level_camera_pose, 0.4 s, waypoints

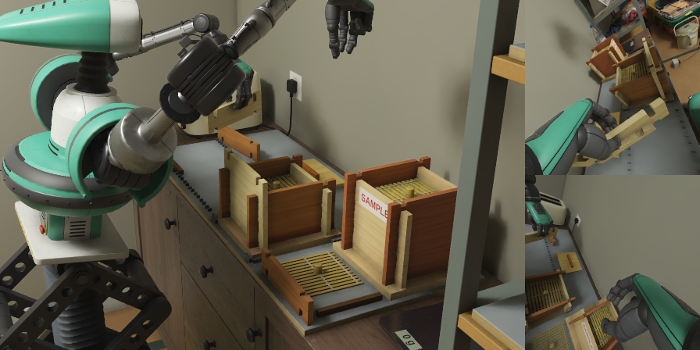R 152 347 1373, -1 100 0, 49 0 87, 31, tips 15 24 124, 24 70 125, 6 69 125, -10 40 66, -21 39 59. L -76 597 1777, -1 100 0, -78 -1 62, 7, tips 14 -35 124, 22 -57 124, 4 -57 125, -10 -40 60, -20 -39 54. Base. Camera 842, 0 41 91, 100 0 0
R538587593499600500549500587031t500500500i500500500m500500500r500500500l500500500 L481649694499600500422499562007t500500500i500500500m500500500r500500500l500500500 B500500500

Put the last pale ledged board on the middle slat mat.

R538587593499600501549500587031r500500499 L501648669499600500402499520000t502487496i499506498m500505498l501500500
